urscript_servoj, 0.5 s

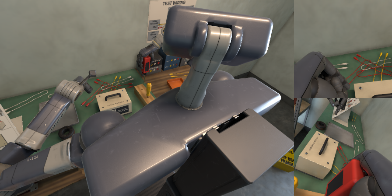R joints 40 78 -57 69 105 -93 -45, 528 -157 262, -10 15 -98, 21 97 12, 36, tips 6 14 123, 20 63 126, 6 66 127, -14 55 122, -28 56 109. L joints 75 83 -80 123 62 -57 71, 477 188 249, 20 -45 -87, -97 -18 -14, 0, tips 21 -44 80, 18 -48 125, 6 -43 74, -10 -40 66, -22 -39 59. Torso joints 527. Base. Camera -118 230 789, 57 -38 -73, -48 -87 8
servoj([0.6980, 1.3664, -0.9924, 1.2118, 1.8363, -1.6197, -0.7932]) # right
rq_move(160) # right
set_thumb([0.006, 0.014, 0.123]) # right
set_index([0.020, 0.063, 0.126]) # right
set_middle([0.006, 0.066, 0.127]) # right
set_ring([-0.014, 0.055, 0.122]) # right
set_little([-0.028, 0.056, 0.109]) # right
servoj([1.3143, 1.4414, -1.4048, 2.1555, 1.0744, -0.9897, 1.2427]) # left
rq_move(255) # left
set_thumb([0.021, -0.044, 0.080]) # left
set_index([0.018, -0.048, 0.125]) # left
set_middle([0.006, -0.043, 0.074]) # left
set_ring([-0.010, -0.040, 0.066]) # left
set_little([-0.022, -0.039, 0.059]) # left
set_torso([0.527])
set_base([0.000, 0.000, 0.0000])

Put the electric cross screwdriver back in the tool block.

servoj([0.6989, 1.3602, -0.9962, 1.2153, 1.8316, -1.6155, -0.7949]) # right
rq_move(201) # right
set_thumb([0.013, 0.049, 0.115]) # right
set_index([0.020, 0.042, 0.118]) # right
set_middle([0.005, 0.052, 0.122]) # right
set_ring([-0.013, 0.055, 0.122]) # right
servoj([1.6038, 1.5378, -1.4063, 2.1407, 1.3441, -1.0376, 0.7285]) # left
set_thumb([0.022, -0.045, 0.081]) # left
set_index([0.017, -0.048, 0.124]) # left
set_little([-0.022, -0.039, 0.060]) # left
set_torso([0.531])
set_base([0.000, 0.000, 0.0003])
